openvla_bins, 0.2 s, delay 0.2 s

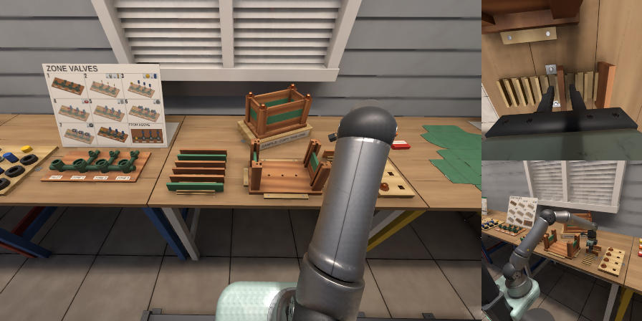R 450 16 809, 0 71 71, 1 -71 71, 30. Base. Camera 1446, 0 -71 -71

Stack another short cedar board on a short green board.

128 128 128 128 128 128 0 128 128 128
